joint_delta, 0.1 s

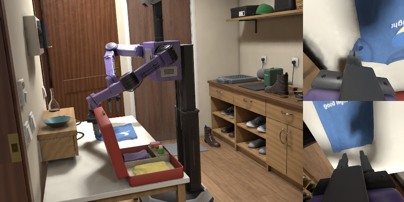R joints 102 34 48 120 -82 -64 16, 373 -120 132, 0 1 -100, 100 -6 0, 39. L joints 65 22 83 73 -85 -81 -39, 519 89 44, 0 0 -100, -89 46 0, 3. Torso joints 808. Base. Camera 605 2077 619, -22 -96 -20, -97 24 -7

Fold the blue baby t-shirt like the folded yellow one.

L499497500494500501497511 B500500500
